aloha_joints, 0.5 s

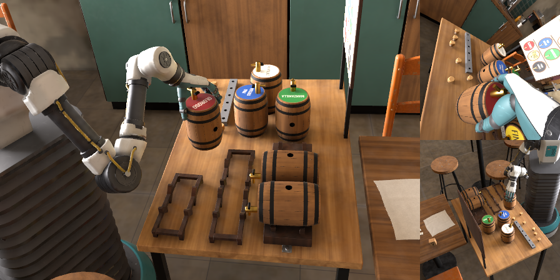R joints 7 31 136 14 -102 19, 407 -342 174, -2 -17 -98, 99 -11 0, 96, tips 15 -8 124, 21 108 122, 4 110 123, -13 106 122, -28 103 103. Torso joints 318. Base. Camera -407 -1150 918, 58 55 -60, 63 -77 -10
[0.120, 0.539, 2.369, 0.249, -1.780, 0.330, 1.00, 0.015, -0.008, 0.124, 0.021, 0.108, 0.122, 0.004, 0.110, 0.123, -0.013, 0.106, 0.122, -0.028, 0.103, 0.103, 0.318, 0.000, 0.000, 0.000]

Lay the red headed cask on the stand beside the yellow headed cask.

[0.082, 0.504, 2.343, 0.208, -1.731, 0.306, 0.90, 0.014, 0.051, 0.118, 0.015, 0.084, 0.126, 0.007, 0.089, 0.125, -0.009, 0.092, 0.125, -0.028, 0.105, 0.102, 0.318, 0.000, 0.000, 0.000]
